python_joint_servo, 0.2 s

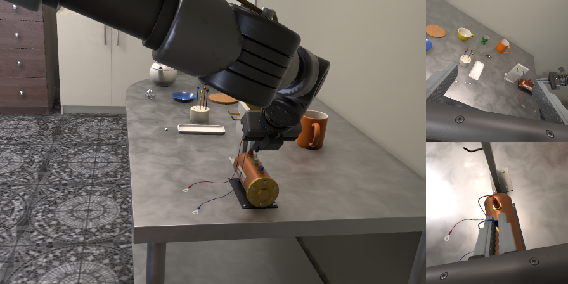R joints 68 25 -85 63 -40 11 -126, 674 -96 921, 25 66 -71, 94 -35 0, 7. L joints -13 63 47 137 -65 -6 -65, 454 424 1209, 84 -37 -40, -26 -92 30, 110. Torso joints 838. Camera 72 -834 1298, 51 78 -37, 85 -52 8
right.servo_j([1.178, 0.434, -1.480, 1.097, -0.695, 0.186, -2.199])
right.gripper.move(0.007)
left.servo_j([-0.225, 1.098, 0.822, 2.389, -1.135, -0.104, -1.141])
left.gripper.move(0.110)
torso.move(0.838)

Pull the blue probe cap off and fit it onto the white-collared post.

right.gripper.move(0.000)
